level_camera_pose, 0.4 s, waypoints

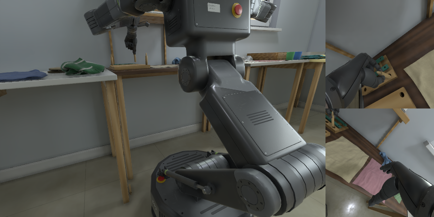R 246 -135 1113, 0 100 0, -42 0 91, 96, tips 15 -12 123, 21 106 124, 4 106 125, -13 107 122, -28 104 102. L -205 -35 1177, 2 100 -2, 41 -3 -91, 3, tips 15 -33 124, 17 -57 125, 6 -44 64, -10 -42 57, -22 -41 51. Base. Camera 848, -1 32 95, 100 3 0
R562466528500600500458500591096t500500500i500500500m500500500r500500500l500500500 L449491544502600498541497409003t500500500i500500500m500500500r500500500l500500500 B500500500

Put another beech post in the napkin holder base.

L455490535500600500541500409000t501491497i501509496m500499499r499499499
